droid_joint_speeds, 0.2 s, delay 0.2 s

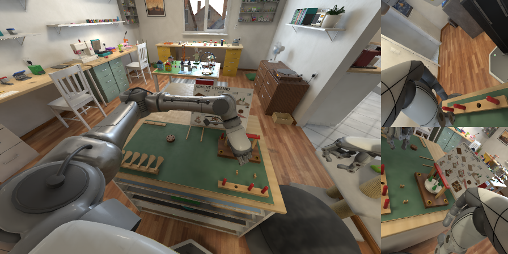R joints 75 84 -76 115 108 -44 -18, 603 -303 240, 0 0 -100, 52 85 0, 6, tips 17 35 123, 18 67 124, 7 47 80, -11 44 71. L joints 68 48 -60 120 109 -65 -65, 494 9 203, 17 -23 -96, 75 66 -2, 13, tips 15 -30 134, 16 -72 136, 7 -47 80, -11 -44 71. Torso joints 721. Base. Camera 130 38 648, 66 35 -66, 47 -88 0

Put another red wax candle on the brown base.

[0.00, 0.00, 0.00, 0.00, 0.00, 0.00, 0.00, 0.94, 0.000, 0.000, 0.000, 0.000, 0.000, 0.000, 0.000, 0.000, 0.000, 0.000, 0.000, 0.000, -0.36, 0.03, -0.16, 0.10, -0.32, 0.11, -0.35, 0.87, 0.000, 0.000, 0.000, 0.000, 0.000, 0.000, 0.000, 0.000, 0.000, 0.000, 0.000, 0.000, 0.000, 0.000, 0.000, 0.00]
